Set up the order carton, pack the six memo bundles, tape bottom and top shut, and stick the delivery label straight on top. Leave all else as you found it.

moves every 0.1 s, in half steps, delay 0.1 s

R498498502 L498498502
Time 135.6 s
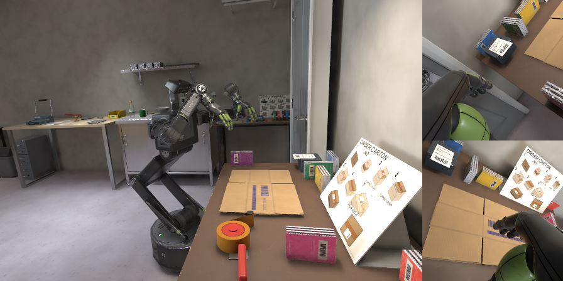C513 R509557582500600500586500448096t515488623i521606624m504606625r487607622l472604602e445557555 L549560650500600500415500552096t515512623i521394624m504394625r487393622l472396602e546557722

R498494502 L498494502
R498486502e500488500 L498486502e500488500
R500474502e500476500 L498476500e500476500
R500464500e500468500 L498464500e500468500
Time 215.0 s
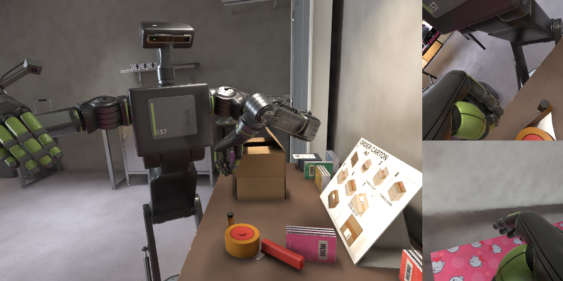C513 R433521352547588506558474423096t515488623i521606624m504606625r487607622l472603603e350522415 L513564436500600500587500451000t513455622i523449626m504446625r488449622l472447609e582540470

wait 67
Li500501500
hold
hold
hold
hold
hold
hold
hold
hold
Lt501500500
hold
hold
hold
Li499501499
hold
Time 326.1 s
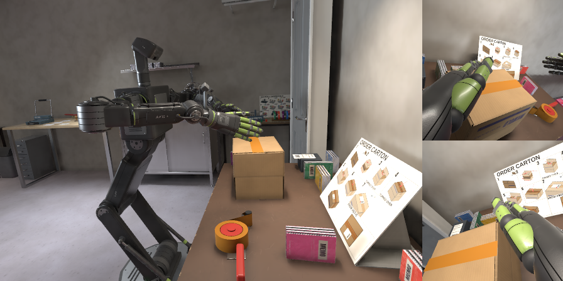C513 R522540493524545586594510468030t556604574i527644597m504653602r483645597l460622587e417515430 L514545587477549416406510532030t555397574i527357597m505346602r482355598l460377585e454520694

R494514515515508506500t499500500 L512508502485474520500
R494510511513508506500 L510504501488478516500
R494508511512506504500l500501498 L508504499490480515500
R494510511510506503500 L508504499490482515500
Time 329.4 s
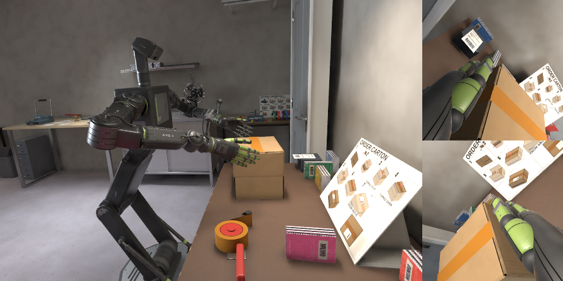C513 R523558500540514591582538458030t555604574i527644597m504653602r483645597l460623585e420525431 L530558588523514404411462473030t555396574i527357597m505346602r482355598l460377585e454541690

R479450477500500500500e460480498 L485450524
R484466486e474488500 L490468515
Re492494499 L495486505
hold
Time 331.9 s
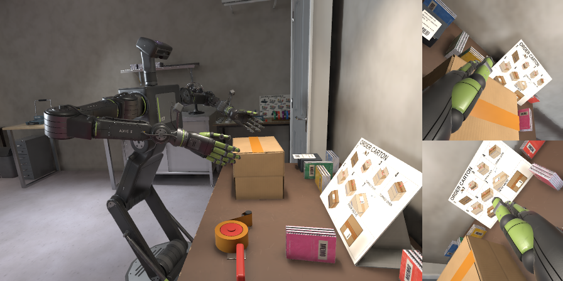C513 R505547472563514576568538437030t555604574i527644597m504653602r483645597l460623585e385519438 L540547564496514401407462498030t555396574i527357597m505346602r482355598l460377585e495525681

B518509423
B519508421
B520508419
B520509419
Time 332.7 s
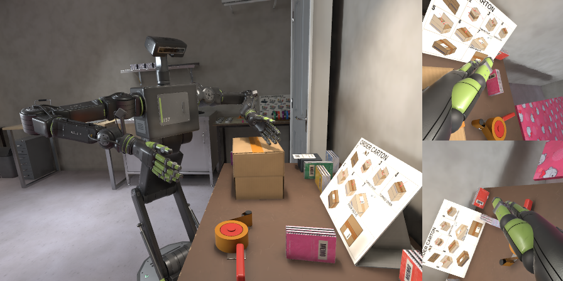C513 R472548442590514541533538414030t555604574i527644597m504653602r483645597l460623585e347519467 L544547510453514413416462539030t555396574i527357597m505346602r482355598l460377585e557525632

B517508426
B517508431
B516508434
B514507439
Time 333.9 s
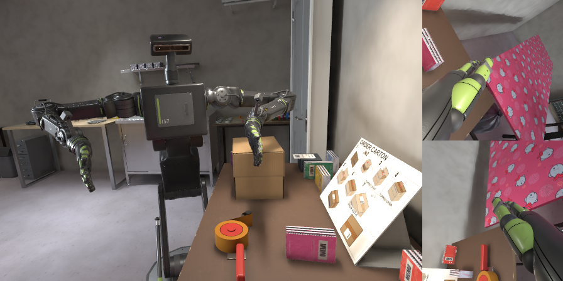C513 R423547431599514491487538409030t555604574i527644597m504653602r483645597l460623585e326519511 L518547454416514447446462575030t555396574i527357597m505346602r482355598l460377585e589525559

hold
hold
hold
hold
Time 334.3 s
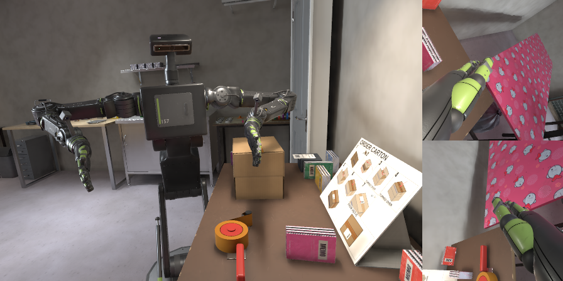C513 R422547431599514491486538409030t555604574i527644597m504653602r483645597l460623585e326519511 L518547454416514448447462576030t555396574i527357597m505346602r482355598l460377585e589525558

Lt512506502i499501501m500501501
Lt529533515i498505505m500505503r501502501l501500500
Lt525567532i496510508m500510505r502503502l503499500
Lt494596539i496511508m499516505r504509505l506499500
Lt448604524i497509505m499515502r504509504l508499499
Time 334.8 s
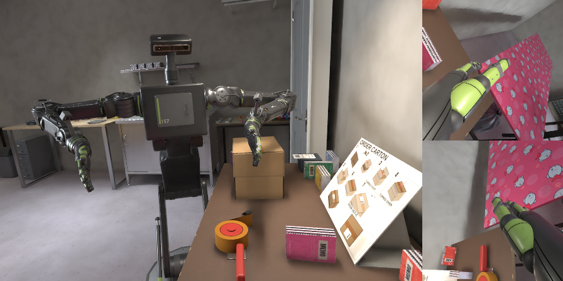C513 R422547431599514491486538409030t555604574i527644597m504653602r483645597l460623585e326519511 L518547454416514448447462576052t580424588i524362602m505352606r483357599l461377585e589525558

Lt435580503l506499499
Lt453545492m500506500r501505502
Lt478519490l501499499
hold
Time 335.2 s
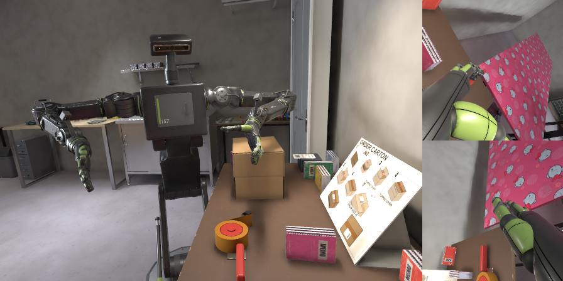C513 R422547431599514491486538409030t555604574i527644597m504653602r483645597l460623585e326519511 L518547454416514448447462576096t523530612i522371607m504367608r487367603l468375584e589525558

Lt497503496m500501500
Lt498501498
R500496500498500502500
R499494494495498507500
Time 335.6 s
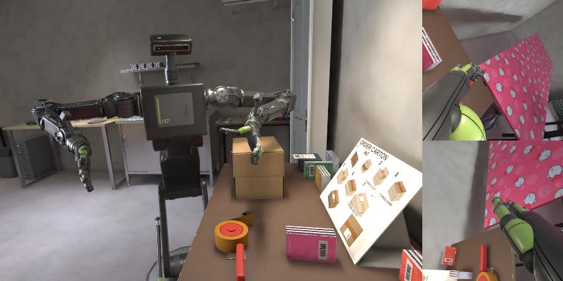C513 R422547431599514491486538409030t555604574i527644597m504653602r483645597l460623585e326519511 L518547454416514448447462576096t516536607i522371607m504370608r487369605l469375583e589525558

R498492486490496517500
R495486477483494524500
R492480469479492531500
R491474464477490537500e507508477 Le500500502
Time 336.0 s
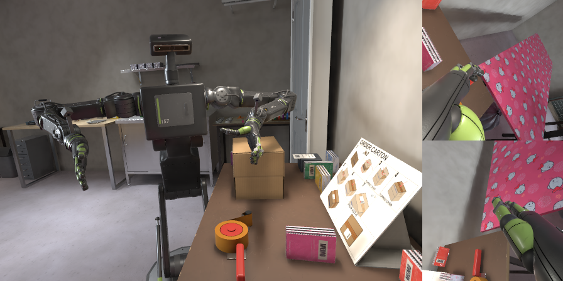C513 R422547428597522492485531406030t555604574i527644597m504653602r483645597l460623585e327519509 L518547454416514448447462576096t516536606i522371607m504370608r487369605l469375583e589525558

R489468462472488541500e509514477
R487464466472486543500e512512473
R482456469472482545500e512508473
R479452475474478545500e514514472
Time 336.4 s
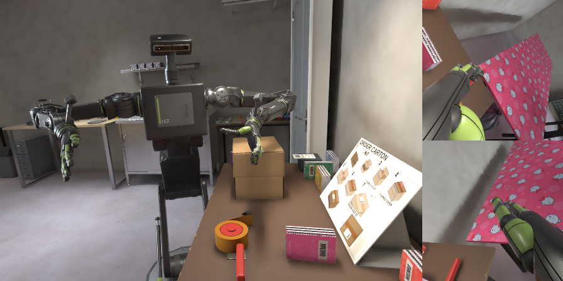C513 R419541419586551493489506401030t555604574i527644597m504653602r483645597l460623585e329521504 L518548453416514448447462576096t516536606i522371607m504370608r487369605l469375583e589525558

R476450481476476541500e514514472
R473450490477474537500e513516476
R472450498477472535500e513516478
R473456504480470529500e513516480
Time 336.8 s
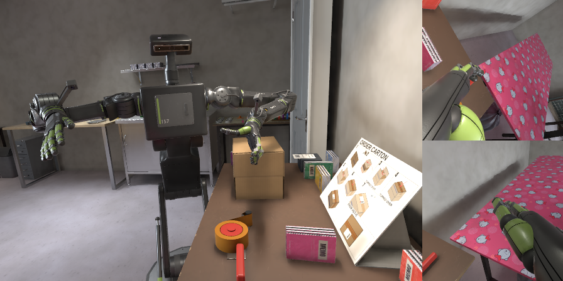C513 R414533415569572495505488401030t555604574i527644597m504653602r483645597l460623585e332524498 L518548453416514448447462576096t516536606i522371607m504370608r487369605l469375583e589525558

R475460509483472524500e513512480
R474466513485474520500e510514485
R478472513488478516500e510510485
R482480512490482511500e507510491
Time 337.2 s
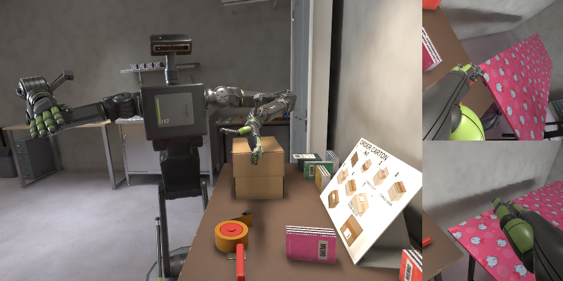C513 R406523416552585497532477408030t555604574i527644597m504653602r483645597l460623585e335527494 L518548454416514448447462576096t516536606i522371607m504370608r487369605l469375583e589525558

R489486509493488507500e505508495
R495492505497494504500
hold
hold
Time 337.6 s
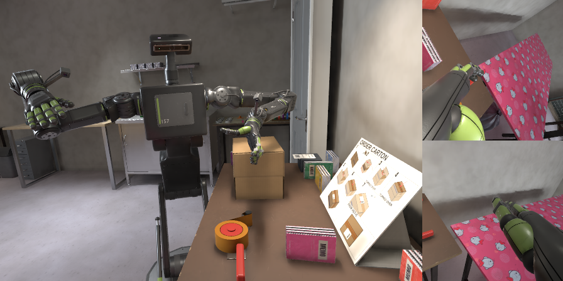C513 R403521418547588497542474413030t555604574i527644597m504653602r483645597l460623585e336528492 L518547454416514448447462576096t516536606i522371607m504370608r487369605l469375583e589525558

R500498502
hold
L500498500497506495500t499498501i499501501m500501500r500504503l501503504
L501500496489516488500t500491507i499505504m500504502
L499502492484524484500t500497502i500501501m500501500
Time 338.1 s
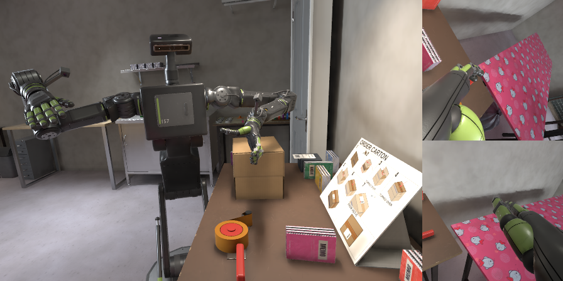C513 R403521418547588497543475413030t555604574i527644597m504653602r483645597l460623585e336528492 L517547454416514448447463576096t516536606i522371607m504370608r487369605l469375583e589525558

L499502492484528482500t500489508i500506504m500504502
L501500492486524484500t500502499i500500501m500501502
L503496494488516488500t500496503i500503502m500501501
L500498500493512493500t500505497i500498500m500500501
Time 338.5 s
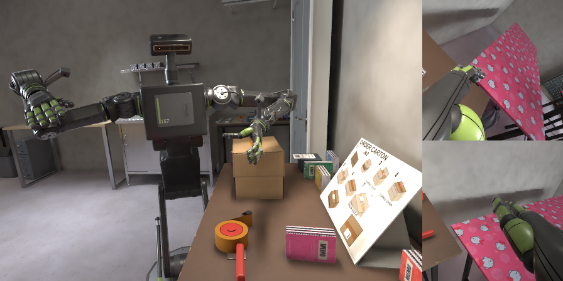C513 R403521418547588497542475413030t555604574i527644597m504653602r483645597l460623585e336528492 L517548452409520464460479589096t515528613i521376611m504373610r487373607l470378587e589524556

L500498500495510493500i500499500
L500498498493510493500
L498500498493510493500
L500500498493510493500e501500492
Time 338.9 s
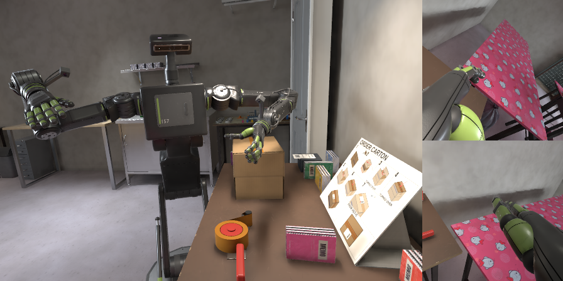C513 R403521418547588497542475413030t555604574i527644597m504653602r483645597l460623585e336528492 L517548451408523470466485593096t515532610i521374610m504373611r487373607l470378587e590523554

L500500498493514491500
L499498496491516491500
L497500495489516490500
L499498494486520486500
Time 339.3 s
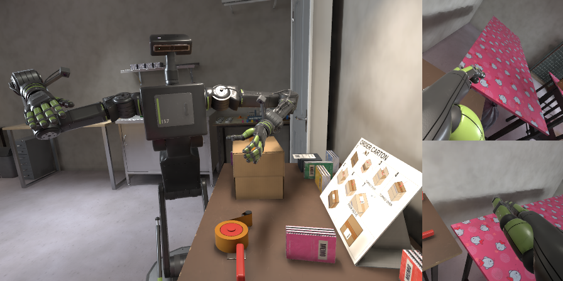C513 R403521418547588497542475413030t555604574i527644597m504653602r483645597l460623585e336528492 L517549450407528478475492596096t515533610i521374610m504373611r487373607l470378587e589525552

L499498494484524484500
L497500492482526481500
L497500492482528481500
L497498492482528481500
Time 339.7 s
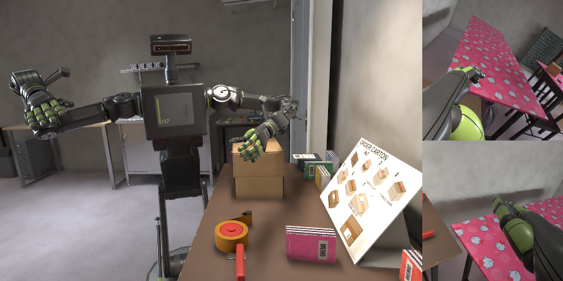C513 R403521418547588497542475413030t555604574i527644597m504653602r483645597l460623585e336528492 L516550449408537490492506599096t515533610i521374610m504373611r487373607l470378587e588532548

L497498492482528481500
L497500490482528481500
L497500492482526481500
L497500492484526482500
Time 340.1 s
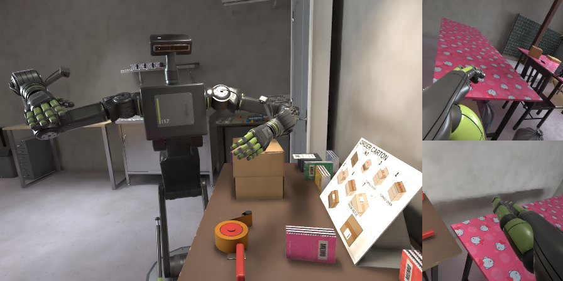C513 R403521418547588497542475413030t555604574i527644597m504653602r483645597l460623585e336528492 L516550447412547503512517598096t515533610i521374610m504373611r487373607l470378587e586538540

L497500492484526482500
L495500491482528481500
L495502491482528481500
L495506491482528481500
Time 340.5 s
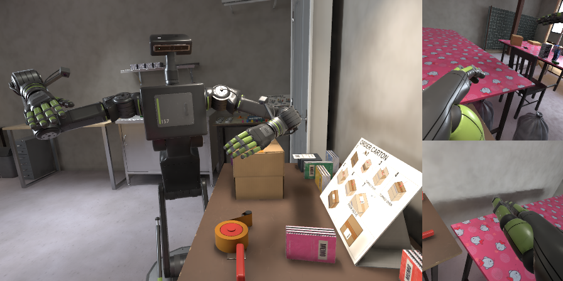C513 R403521418547588497542475413030t555604574i527644597m504653602r483645597l460623585e336528492 L516551445423562514538527589096t515533610i521374610m504373611r487373607l470378587e583541530

L495508491482526481500
L495510493484526484500
L495514493484528482500
L495516491482528481500
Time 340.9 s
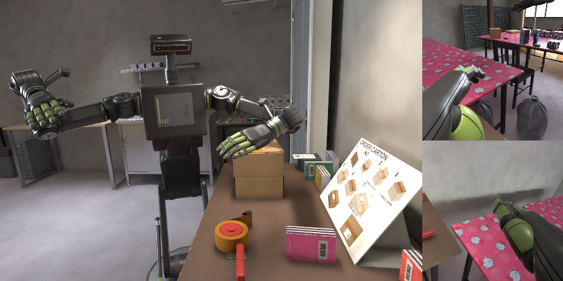C513 R403521418547588497542475413030t555604574i527644597m504653602r483645597l460623585e336528492 L515554442436574520559531575096t515533610i521374610m504373611r487373607l470378587e579543521

L495516489482526481500
L493520491482526481500e481492461
L493522491482528481500
L495524491482528481500
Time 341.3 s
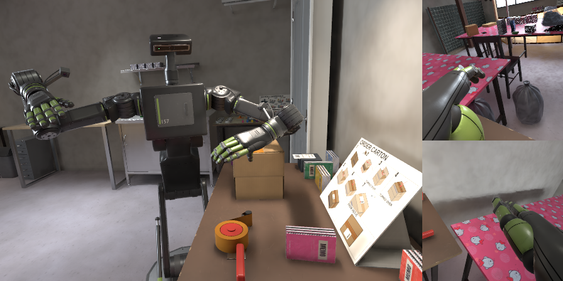C513 R403521418547588497542475413030t555604574i527644597m504653602r483645597l460623585e336528492 L514559440451585522577530557096t515533610i521374610m504373611r487373607l470378587e574542512

L495528491482528481500
L495530491482526481500
L493528491482526481500
L493530491484528482500
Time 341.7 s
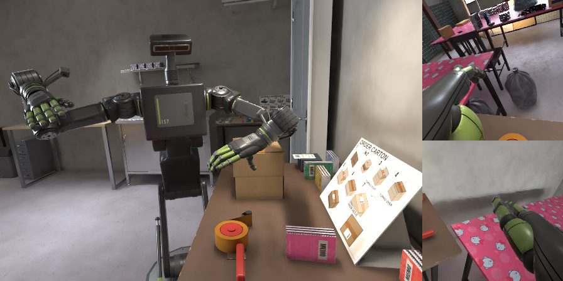C513 R403521418547588497542475413030t555604574i527644597m504653602r483645597l460623585e336528492 L514565437468593519591524535096t515533610i521374610m504373611r487373607l470378587e570542505

L495530491484528484500
L495530493482526483500
L495530493482526481500
L495532493482526481500
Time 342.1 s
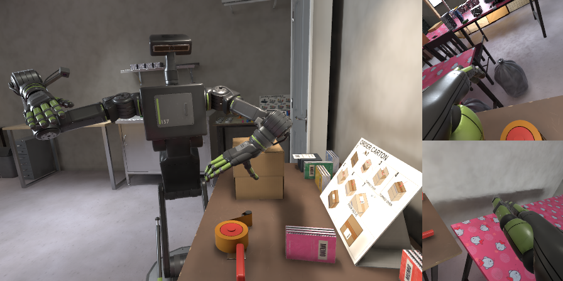C513 R403521418547588497542475413030t555604574i527644597m504653602r483645597l460623585e336528492 L513573435484598512598514512096t515533610i521374610m504373611r487373607l470378587e565542500

L497538494484524484500
L497554495488520488500
L498570498491514491500e485516494
L500586500
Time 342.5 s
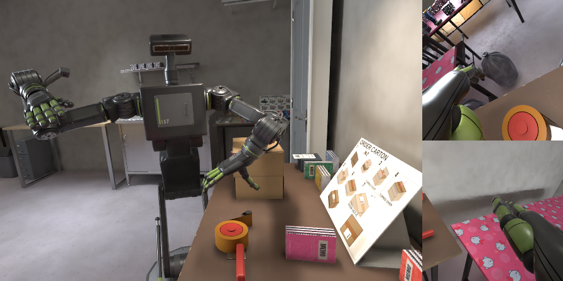C513 R403521418547588497542475413030t555604574i527644597m504653602r483645597l460623585e336528492 L512582432498600502600502493096t515533610i521374610m504373611r487373607l470378587e561543497

L502592500498502498500
L502562502
L500520502
hold
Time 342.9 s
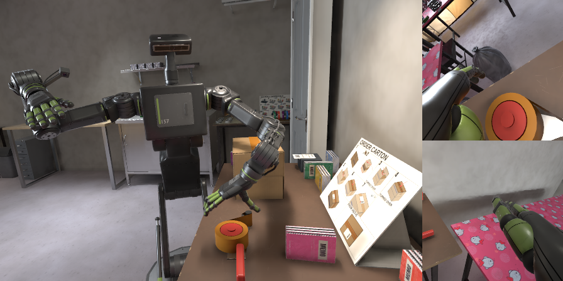C513 R403521418547588497542475413030t555604574i527644597m504653602r483645597l460623585e336528493 L512599432500600501599500490096t515533610i521374610m504373611r487373607l470378587e558549497

hold
hold
hold
R502498502500498500500 L504498503
L504496503
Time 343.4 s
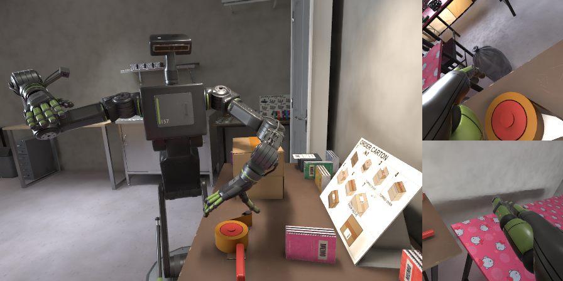C513 R403521418547588497542475413030t555604574i527644597m504653602r483645597l460623585e336528493 L512600432500600500600500490096t515533610i521374610m504373611r487373607l470378587e558549497

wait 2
L502498502
hold
L502512502
L501542506500498500500
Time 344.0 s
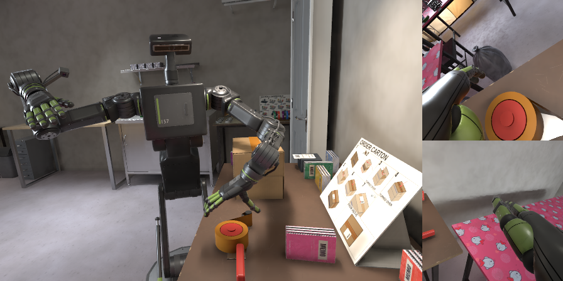C513 R403521418548588498543475413030t555604574i527644597m504653602r483645597l460623585e336528492 L512600432500600500600500490096t515533610i521374610m504373611r487373607l470378587e558549497

L501562508
L501562506498498502500
L501554504
L502546502
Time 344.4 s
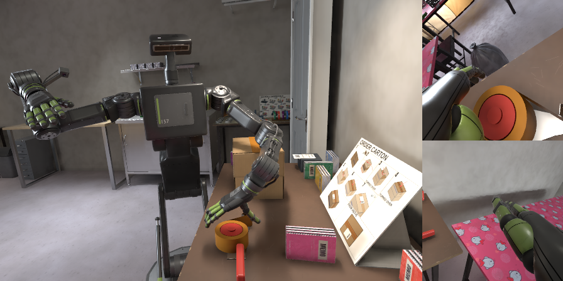C513 R403521418547588498543475413030t555604574i527644597m504653602r483645597l460623585e336528492 L512611433500600500600500491096t515533610i521374610m504373611r487373607l470378587e556554499

L502532502500500500500
hold
L502502502
hold
